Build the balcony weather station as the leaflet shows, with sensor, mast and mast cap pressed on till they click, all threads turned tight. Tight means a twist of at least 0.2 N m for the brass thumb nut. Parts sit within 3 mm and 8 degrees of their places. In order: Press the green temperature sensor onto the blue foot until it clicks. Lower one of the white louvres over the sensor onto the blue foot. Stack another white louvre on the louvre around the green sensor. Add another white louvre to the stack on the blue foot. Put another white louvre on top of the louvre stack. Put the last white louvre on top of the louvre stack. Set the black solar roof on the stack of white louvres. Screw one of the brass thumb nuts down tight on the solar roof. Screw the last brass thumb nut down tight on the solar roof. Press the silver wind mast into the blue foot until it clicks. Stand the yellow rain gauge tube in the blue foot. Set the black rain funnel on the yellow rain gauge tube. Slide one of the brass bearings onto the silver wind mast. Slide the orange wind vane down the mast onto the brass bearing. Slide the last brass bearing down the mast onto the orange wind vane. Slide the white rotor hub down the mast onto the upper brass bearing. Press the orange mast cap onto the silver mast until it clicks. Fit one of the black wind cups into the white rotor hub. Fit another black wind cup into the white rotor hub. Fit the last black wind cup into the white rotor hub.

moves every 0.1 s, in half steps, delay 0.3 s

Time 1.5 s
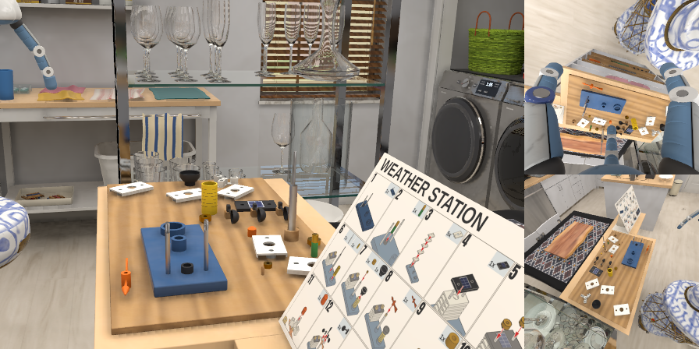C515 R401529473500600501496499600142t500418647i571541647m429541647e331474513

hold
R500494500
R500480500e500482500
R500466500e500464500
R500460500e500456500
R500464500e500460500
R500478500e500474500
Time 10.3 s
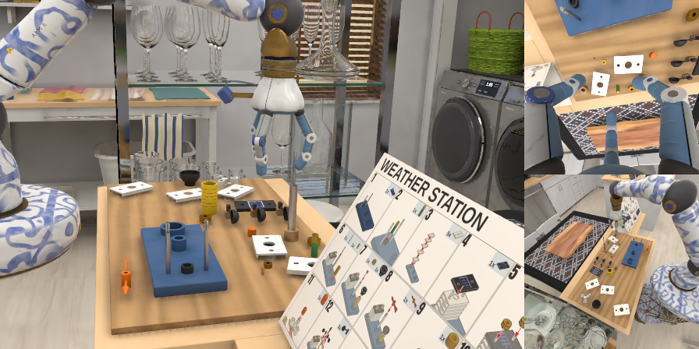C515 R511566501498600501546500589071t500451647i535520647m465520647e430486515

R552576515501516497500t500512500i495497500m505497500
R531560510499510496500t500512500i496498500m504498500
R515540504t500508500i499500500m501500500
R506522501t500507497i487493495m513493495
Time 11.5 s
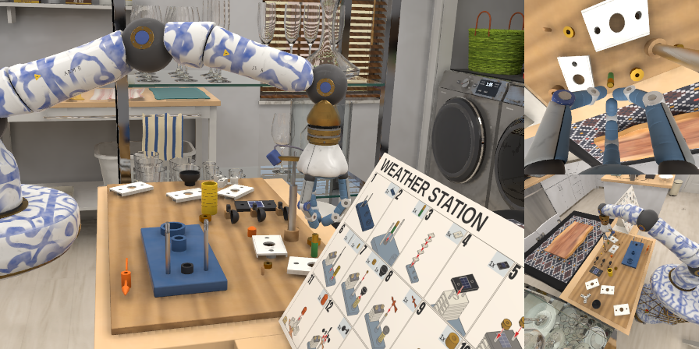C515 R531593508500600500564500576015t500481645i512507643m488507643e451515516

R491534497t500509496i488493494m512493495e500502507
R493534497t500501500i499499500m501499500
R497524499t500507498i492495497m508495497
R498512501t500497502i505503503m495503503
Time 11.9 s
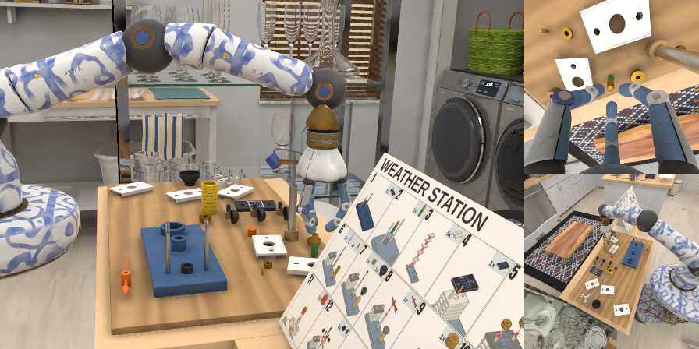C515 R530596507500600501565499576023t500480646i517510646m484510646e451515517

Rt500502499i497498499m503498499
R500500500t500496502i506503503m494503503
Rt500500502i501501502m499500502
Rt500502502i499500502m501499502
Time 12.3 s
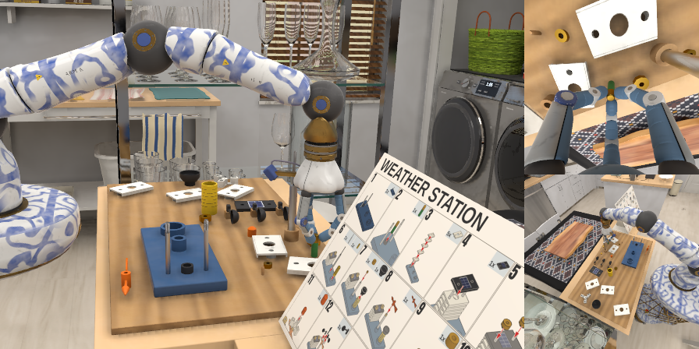C515 R529601507500600501565499576014t500483645i513507645m488507645e451516517

Rt500504500
Rt500506500i496497500m505497500
Rt500506500i495497500m505497500
Rt500503500i495497500m505497500
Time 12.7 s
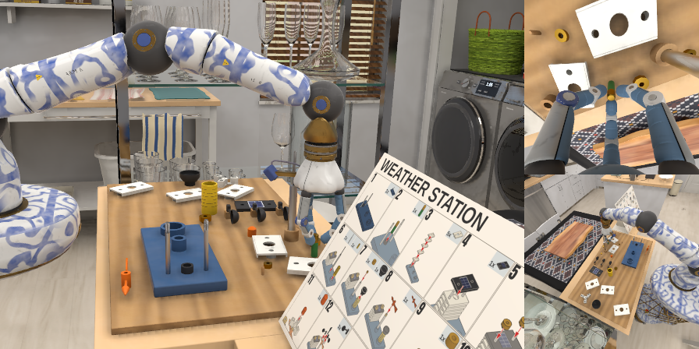C515 R529601507500600501565499576015t500484647i514508647m487507647e451516517

Rt500505497i493496496m507496496
Rt500513492i484490488m517491488
Rt500520487i475486480m525486480
Rt500521487i474485480m526486480
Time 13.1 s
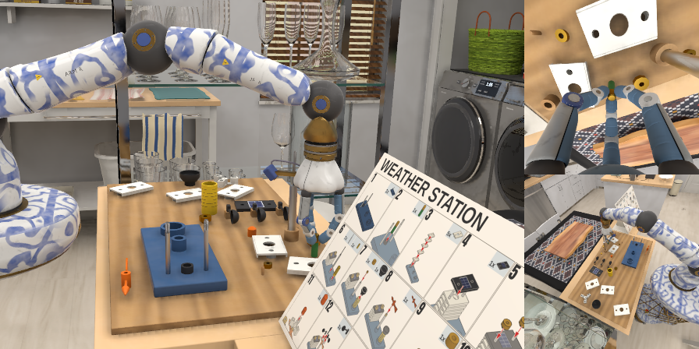C515 R529600507500600501565499576009t500487648i511507648m490506648e451516517

Rt500520488i475485481
hold
hold
R497482499
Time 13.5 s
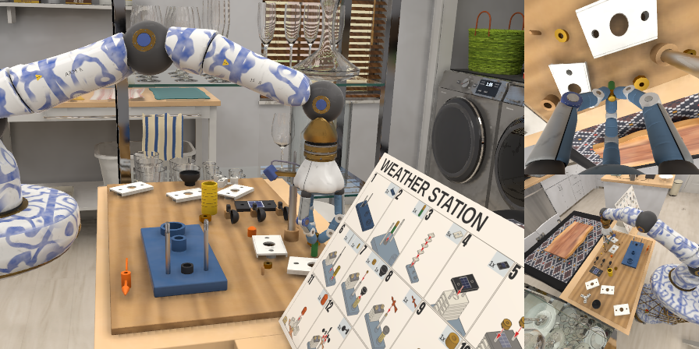C515 R529601507500600501565499576006t500489646i510506646m491505646e451516517

R491460494
R465438481
R437428465
R415424454500502500500
R402430446
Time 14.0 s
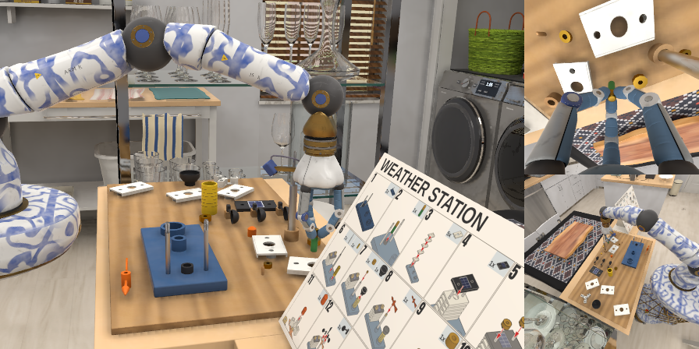C515 R528597507500600501565499576006t500489646i510506646m491505646e450513517

R394438442499502503500
R391446441499504503500e419424488
R389454441499504503500e418434486
R386462440e417440482
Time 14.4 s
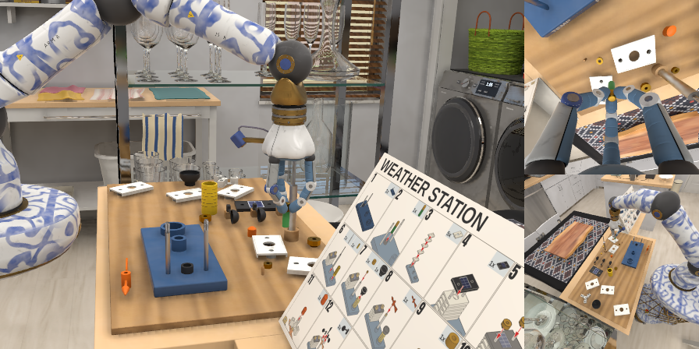C515 R512581498501600501565498576006t500489646i510506646m491505646e436492516

R393480440499502503500
R402500446499504503500
R432522462
R461536478
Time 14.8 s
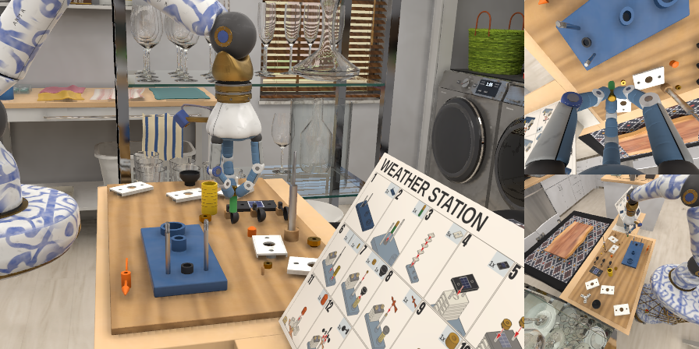C515 R489571485502600501567498574006t500489646i510506646m491505646e417476512

R486534490
R496522498
R500512500
R500506500
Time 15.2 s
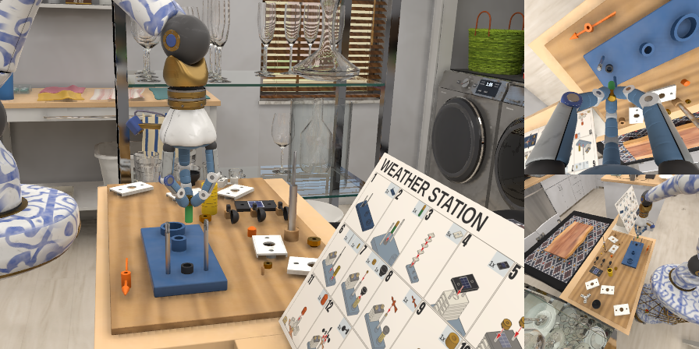C515 R473575477501600501568499573006t500489646i510506646m491505646e409471509

hold
hold
hold
R503516498501500502500
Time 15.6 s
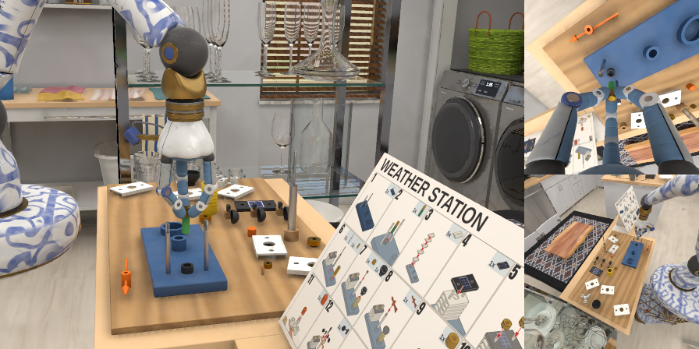C515 R473578476500600501568499573006t500489646i510506646m491505646e411472508

R504534495504502502500
R504542495
R501542497
R498530501
R500518500
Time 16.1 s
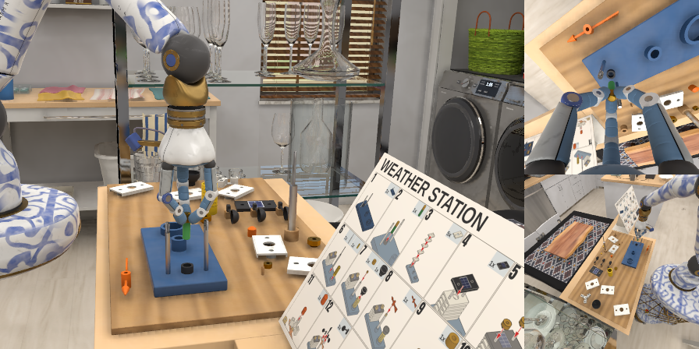C515 R473582476499600502568499573006t500489646i510506646m491505646e414474508

R500508500
R500504500
hold
hold
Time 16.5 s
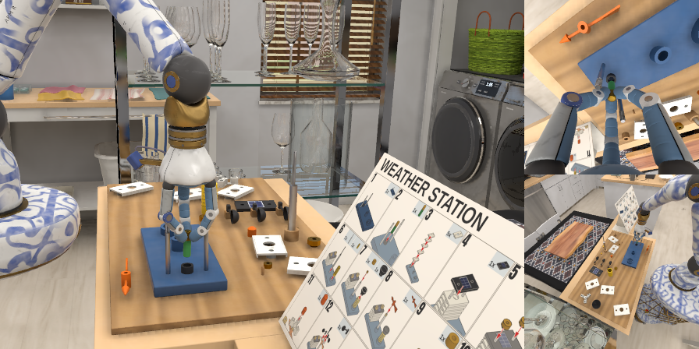C515 R473589476499600503569499573006t500489646i510506646m491505646e418476507

hold
R500508500
R498518501501498497500t500519489i476484481m526487480
R498518501
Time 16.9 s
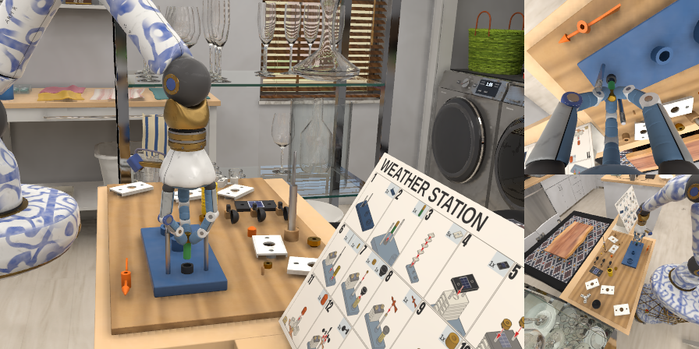C515 R473589476499600502569499573006t500489646i510506646m491505646e418476507

R500514500
R500510500
hold
R500502500
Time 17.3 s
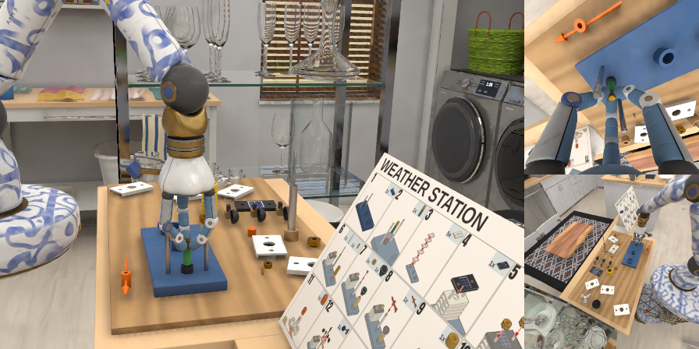C515 R473593476501600503568498573006t500489646i510506646m491505646e419477507

hold
hold
hold
R500508500t500520488i473483479m527486479
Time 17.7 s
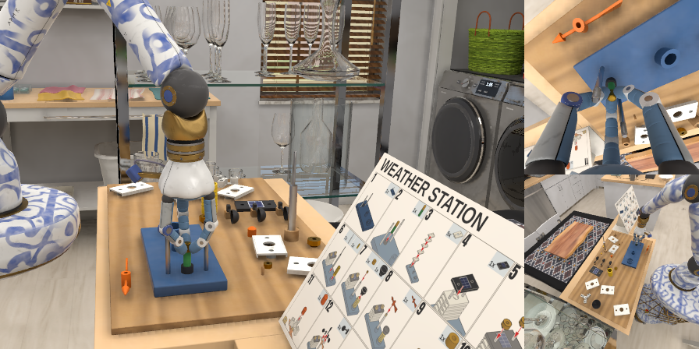C515 R473594476501600503568498573006t500489646i510506646m491505646e420477507

R500516500t500521487i472483477m528486477
R500518500
R500518500
hold
R501516502t500522486i472484478m527484478
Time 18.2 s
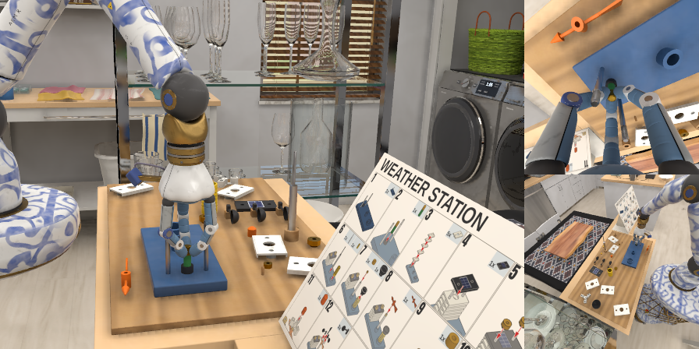C515 R473595476501600503568498573006t500489646i510506646m491505646e421478507

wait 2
R501506502
R501498502
R501494502
R501494502
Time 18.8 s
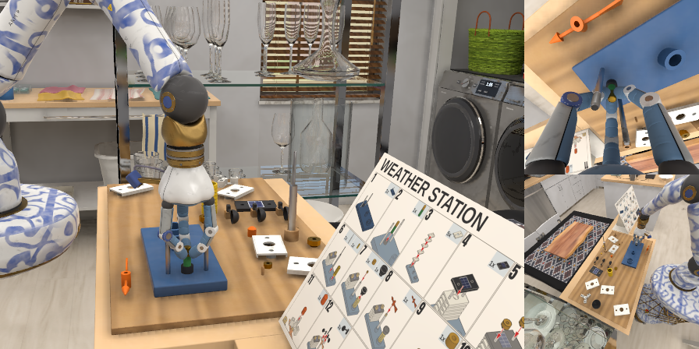C515 R473596476501600503568498573006t500489645i510506646m492505645e421478506

R500494500
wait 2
R500496500
R500500500t500517490i478487484m522488484
Rt500506497i492495496m508496496
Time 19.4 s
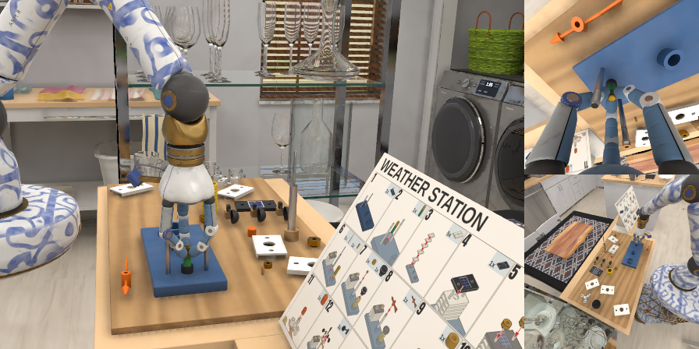C515 R473595476501600503568498573006t500489646i510506646m491505646e421478506

Rt500499500i501500500m499500500
Rt500499500i501501500m499500500
Rt500499500i501501500m499501500
Rt500498499i501501499m499501499
Rt500495500i503502500m495503500
Rt500495500i504502500m494504500
Rm495503501
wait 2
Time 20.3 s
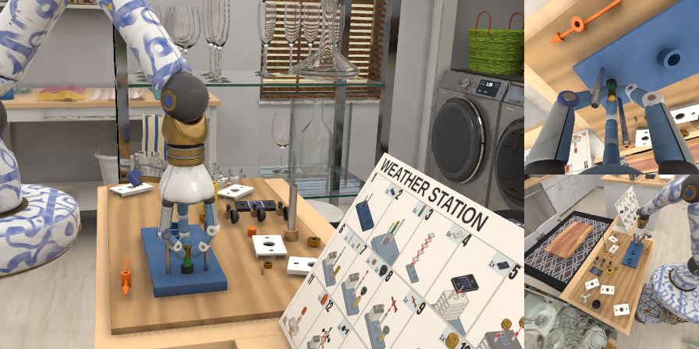C515 R473595476501600503568498573014t500485646i513508646m488507646e421478506

hold
R500474500
R500446500
R500426500
R499420503
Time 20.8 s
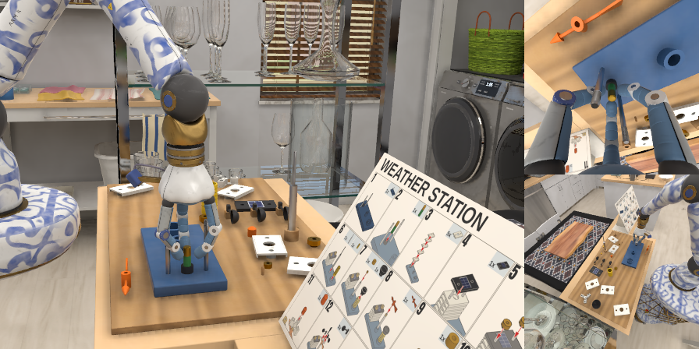C515 R473595476501600503568498573022t500481646i517509647m483509647e421478506

R496430519499494503500
R493450543499486503500t500497501i503502500m497502500
R491470579500474500500t500491501i508505500m492504500
R486484610500462500500t500486500i512507500m488507500
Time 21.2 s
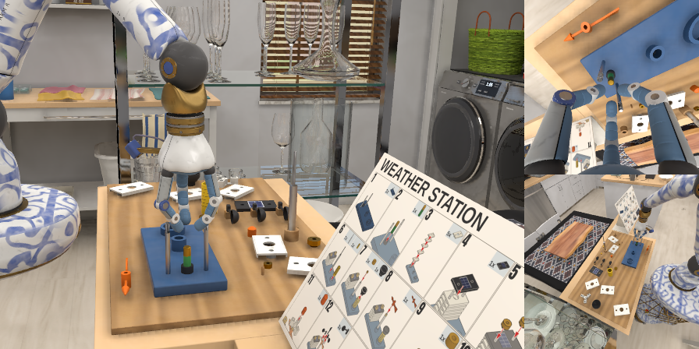C515 R473581476501600503568497573022t500481646i517509647m483510647e412473507

R483496626500458500500t500483500i515509500m485509500
R484506628500458500500t500482500i516509500m484509500e473494528
R485512629500456500500t500482500i516509500m484509500
R483514631500456500500t500483500i515509500m485509500
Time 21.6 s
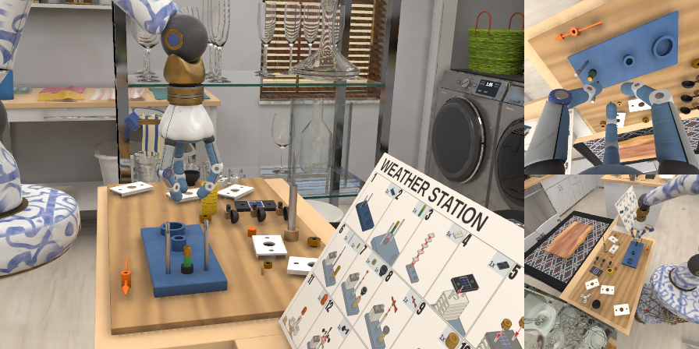C515 R471573492500600502553498585038t500473647i523513646m477513647e403469510

R484516628500458500500t500489500
R484520628500458500500
R484522628501458502500
R485526627501458502500
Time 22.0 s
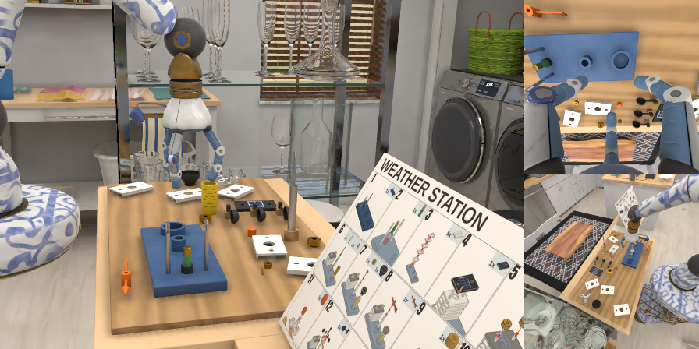C515 R467575520500600501524499597081t500450647i542524647m458524647e398468516

R485528627502458499500
R486530628502458499500
R485534627500458500500
R486540624500458500500e525534565
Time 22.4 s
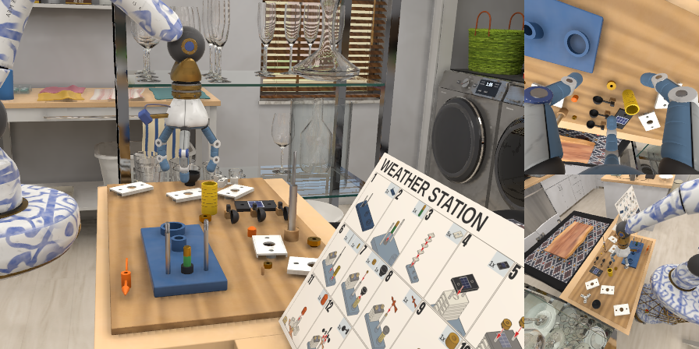C515 R463580547499600500492500600093t500445647i547527647m453527647e401470524

R487546618503462501500e524540566
R489550607503466501500
R492550576502474499500
R496546547502484499500
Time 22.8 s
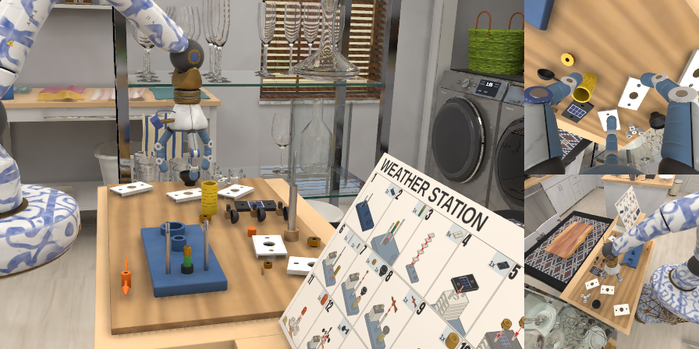C515 R460588574499600499461501592093t500445647i547527647m453527647e406476537

R499534520
R501522504
R502510499502500499500
R502506499
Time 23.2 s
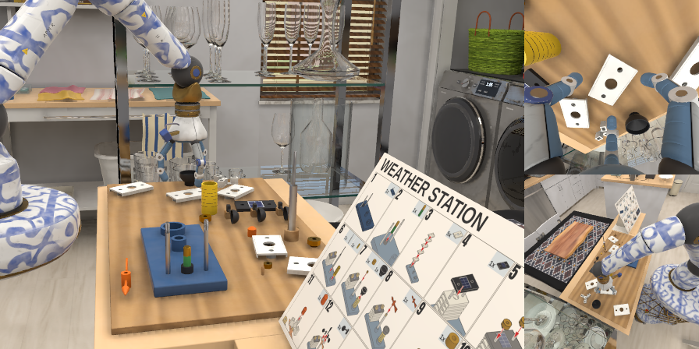C515 R457598592499600499444500583093t500445647i547527647m453527647e411485548

hold
hold
hold
R496514501
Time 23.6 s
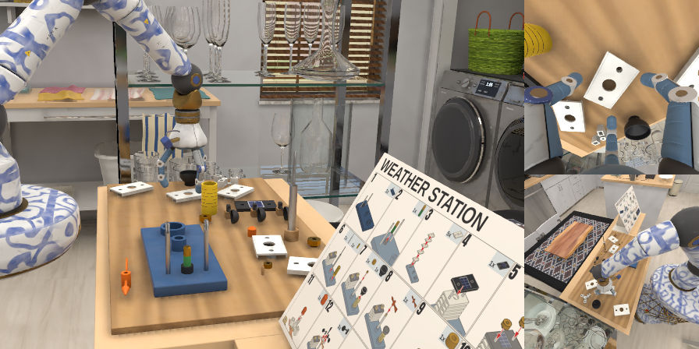C515 R458602593499600499443500582093t500445647i547527647m453527647e412486550

R491528504501500502500t500504500i495497500m505497500
R493528505t500502500i498499500m501499500
R498520501i498499500m501499500
R500510500502500499500t500506499i494496499m506496499
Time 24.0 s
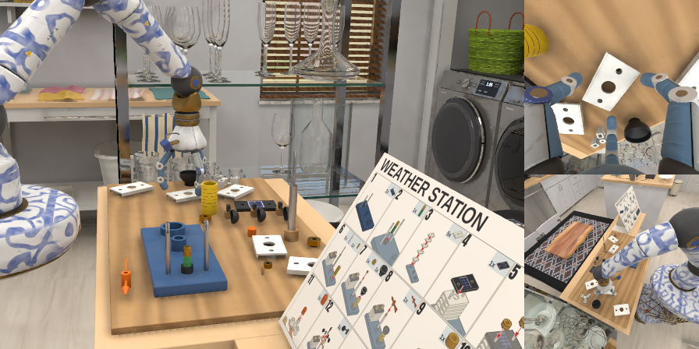C515 R457604593499600500443500582093t500445647i547527647m453527647e412487550

Rt500501500i498499500m502499500
Rt500505500i494496500m507496500
Ri498499500m502499500
Rt500508500i493496500m507496500
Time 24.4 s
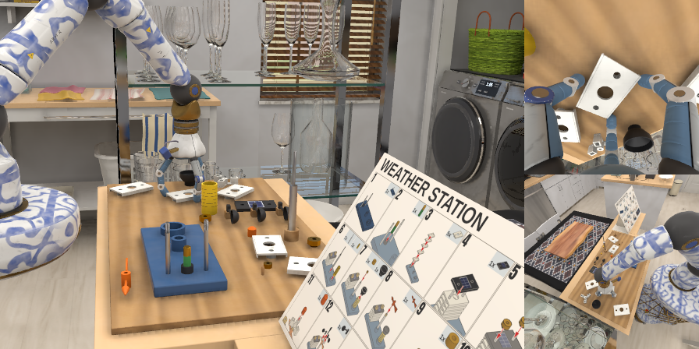C515 R456608593499600500443499582083t500450646i542524646m457524647e414489551

Rt500499500i490494500m500500499
Rt500501500i499499500m501499500
Rt500505499i499497499m504496499
Rt500511499i497496499m509494499
Rt500512498i493494498m510493498
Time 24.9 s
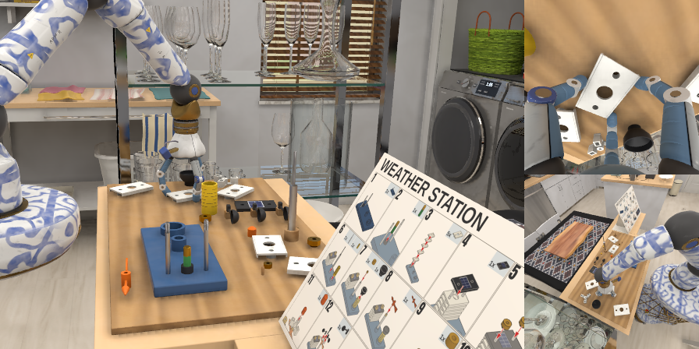C515 R456608593499600501443499582075t500452647i537523647m461523647e414489551

Ri493493498
Rt500512498i492492498m507492498
Ri494491498m503492499
hold
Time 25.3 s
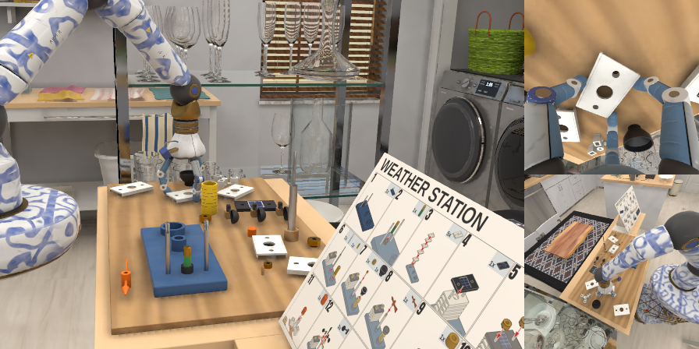C515 R456608593499600501443499582071t500453647i535522646m465523646e414489551

R500496500i495490498m502492499
R501478497
R502456492i496489498
R504432463500502500500
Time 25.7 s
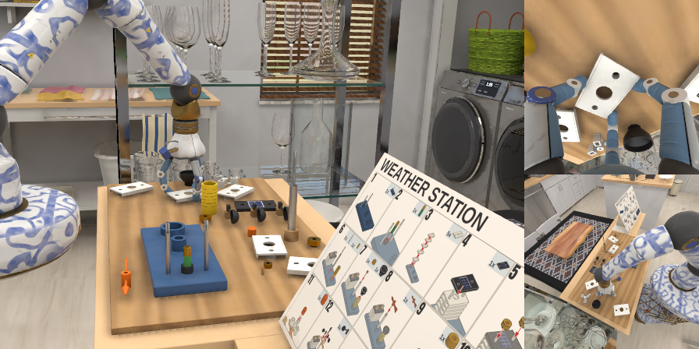C515 R456607593499600501443499582068t500453647i534522646m467521646e414489551

R507416432500506500500
R511416403498508501500i497490499m501493500
R515428385498510501500i492494499m507494499
R517440374498510501500
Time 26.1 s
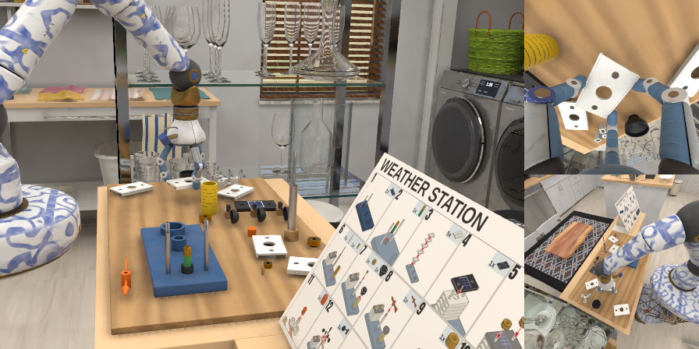C515 R457596588499600501444499583068t500452647i534521646m467520646e411483546

R517448369498510501500
R515456366498510501500
R516462365498512501500t500512499i497493499m504492498
R517466362498512501500
